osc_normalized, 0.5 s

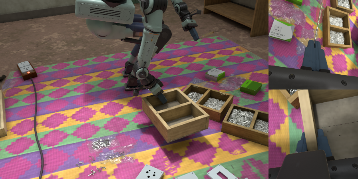R 94 -436 122, 47 12 -87, 26 -96 1, 20. L 396 -49 278, 26 -67 -70, -76 -59 28, 1. Camera -115 -1442 829, 6 85 -53, 99 -12 -8

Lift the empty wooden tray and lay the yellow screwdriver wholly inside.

[0.209, 0.111, 0.230, -0.026, 0.049, 0.497, 0.97, -0.002, -0.034, 0.020, 0.188, 0.043, 0.001, 1.00]
